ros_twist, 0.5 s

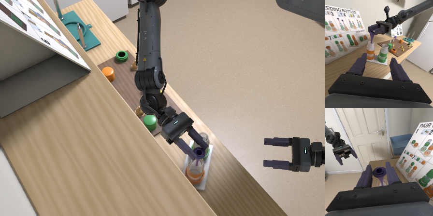R 493 -143 201, 28 94 -17, 96 -29 1, 39. L 379 44 181, 33 -92 -21, -94 -34 0, 66. Base. Camera 977 -1 1197, -47 -27 -84, -50 86 1

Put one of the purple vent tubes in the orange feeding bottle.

right_twist: {linear: {x: 0.000, y: 0.000, z: -0.097}, angular: {x: 0.00, y: 0.00, z: 0.00}}
right_gripper: {position: 0.037}
left_twist: {linear: {x: 0.000, y: 0.000, z: 0.000}, angular: {x: 0.00, y: 0.00, z: 0.00}}
left_gripper: {position: 0.066}
cmd_vel: {linear: {x: 0.000, y: 0.000}, angular: {z: 0.000}}
